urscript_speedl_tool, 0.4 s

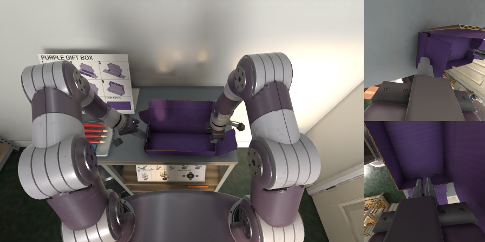R 146 713 398, 0 100 1, 4 -1 100, 9. L -177 691 406, 50 86 8, 87 -49 -9, 0. Base. Head 0 55. Camera 770, 0 82 57, 100 0 0

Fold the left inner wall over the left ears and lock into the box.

speedl(in_tool([0.009, 0.000, 0.005, 0.00, 0.00, 0.00]), a=5) # right
rq_move(222) # right
speedl(in_tool([-0.007, 0.014, 0.036, 0.00, 0.00, 0.00]), a=5) # left
rq_move(255) # left
set_base([0.000, 0.000, 0.000])
set_head([0.00, 0.00])
